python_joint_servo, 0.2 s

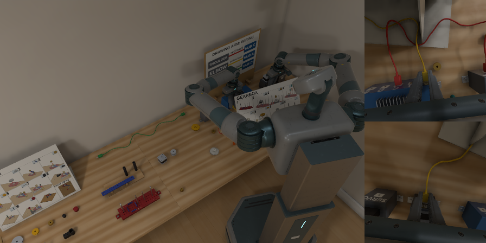R joints 86 28 -106 72 -93 64 -156, 758 -193 46, 15 6 -99, -37 93 0, 16. L joints 79 26 -93 86 86 -82 81, 634 118 47, -10 -4 -99, -37 93 0, 16. Torso joints 729. Base. Camera -646 605 1435, 66 -8 -75, -18 -98 -6
right.servo_j([1.499, 0.482, -1.845, 1.260, -1.615, 1.108, -2.715])
right.gripper.move(0.016)
left.servo_j([1.376, 0.458, -1.628, 1.492, 1.505, -1.429, 1.413])
left.gripper.move(0.016)
torso.move(0.729)
base.move(0.000, 0.000, 0.000)

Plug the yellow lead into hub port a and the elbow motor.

right.servo_j([1.500, 0.485, -1.845, 1.267, -1.617, 1.107, -2.711])
right.gripper.move(0.000)
left.servo_j([1.377, 0.460, -1.630, 1.500, 1.504, -1.429, 1.420])
left.gripper.move(0.000)
